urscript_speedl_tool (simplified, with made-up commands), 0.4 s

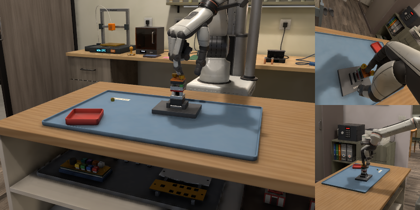R 99 173 904, 0 100 0, -88 0 -48, 26, tips 22 33 177, 22 98 178, 9 61 106, -14 57 94, -30 55 85. Base. Camera 312, 0 30 95, 100 -1 0

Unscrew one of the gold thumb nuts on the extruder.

speedl(in_tool([0.029, 0.049, 0.001, 0.00, 0.00, 0.00]), a=5)
rq_move(203)
set_thumb([0.000, 0.000, 0.000])
set_index([-0.001, 0.004, 0.000])
set_middle([0.000, 0.000, 0.000])
set_ring([0.000, 0.000, 0.000])
set_little([0.000, 0.000, 0.000])
set_base([0.000, 0.000, 0.000])
